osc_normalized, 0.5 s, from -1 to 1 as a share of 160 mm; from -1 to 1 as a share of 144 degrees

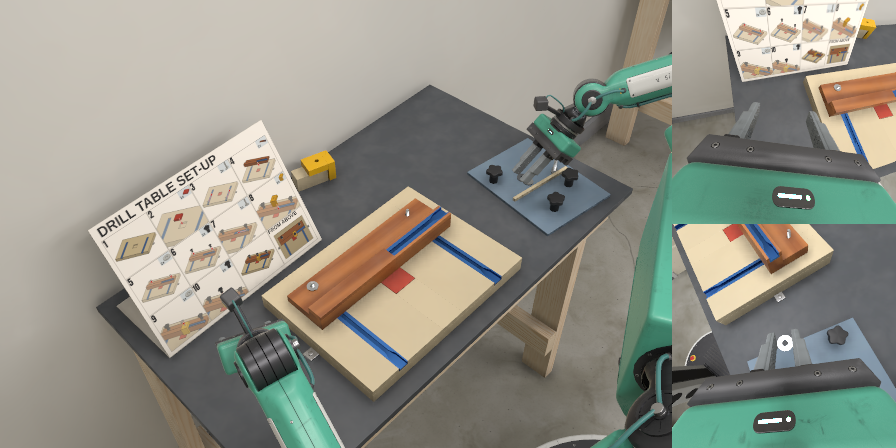R 382 -450 930, 49 45 -74, 68 -74 0, 23. L 718 184 1019, 53 -52 -67, -71 -70 -2, 70. Base. Camera 251 758 2013, 31 -62 -72, -93 -37 -7

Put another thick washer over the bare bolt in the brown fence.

[0.712, 0.429, -0.001, 0.001, -0.001, 0.064, 1.00, 0.000, 0.000, 0.000, 0.000, 0.000, 0.000, -0.27, 0.000, 0.000, 0.000]
